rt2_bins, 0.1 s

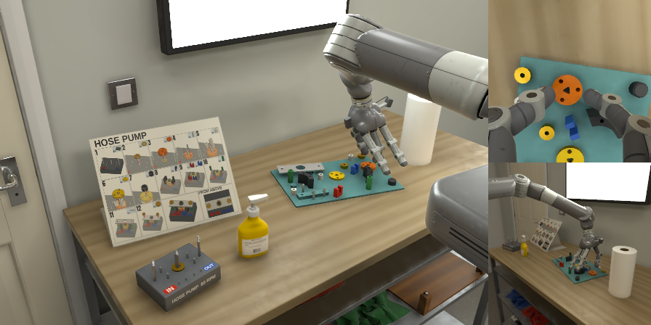R 694 -195 892, -2 -28 -96, -100 7 0, 33, tips 0 -30 176, 30 122 159, 0 27 178, -30 125 157. Base. Camera -308 716 1535, 80 -38 -46, -44 -90 -1

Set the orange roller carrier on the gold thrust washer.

0 128 128 125 128 128 128 198 128 128 128 128 128 128 128 128 128 128 128 128 128 128 128
